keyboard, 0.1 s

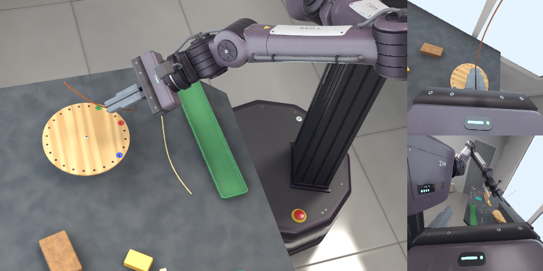R 107 943 1272, 27 7 -96, -89 -38 -27, 110. L -52 1051 761, -82 54 -21, -43 -33 84, 1. Camera 2115, 9 83 55, 99 -11 0

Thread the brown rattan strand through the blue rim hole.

L> a4 r4 s3 k2 e3 j2 x1
